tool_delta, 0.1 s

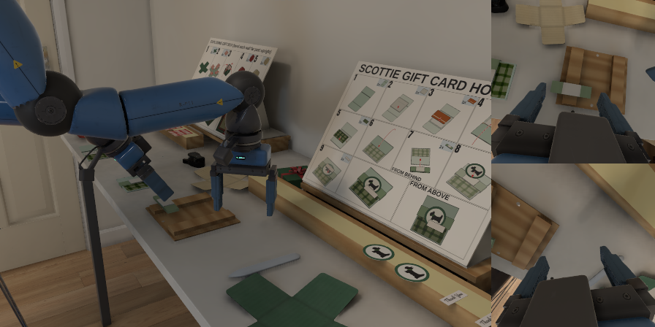R -6 385 801, 0 100 0, 97 0 -22, 94. L -197 387 907, 49 82 29, 52 0 -86, 94. Base. Camera 452, 0 35 94, 100 1 0

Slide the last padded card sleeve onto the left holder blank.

R500500500 L498500507500500500500 B500500500
